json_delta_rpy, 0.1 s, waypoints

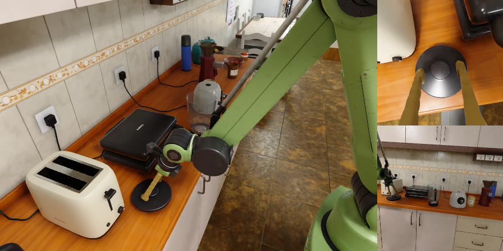R 664 203 56, 43 10 -90, 21 -98 0, 76. Camera 219 593 728, 48 -66 -57, -81 -59 0

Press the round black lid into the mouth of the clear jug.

{"arm": {"position": {"x": 6.1, "y": 1.6, "z": -13.3}, "rotation": {"roll": 0.2, "pitch": 0.0, "yaw": 0.0}}}
